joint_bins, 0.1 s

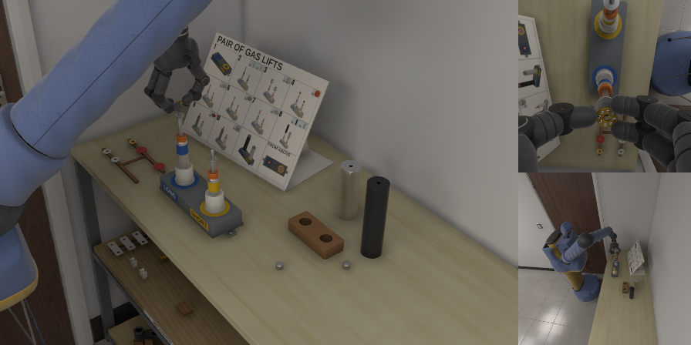R joints 137 21 -119 118 -60 34 8, 620 -20 257, -1 0 -100, -100 4 1, 14, tips 0 -20 159, 15 15 160, -15 18 160. Torso joints 551. Base. Camera -178 -1323 1114, 51 64 -57, 78 -62 0

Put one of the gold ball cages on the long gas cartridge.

127 128 128 128 128 127 128 19 128 128 128 128 128 128 128 128 128 128 128 128 128
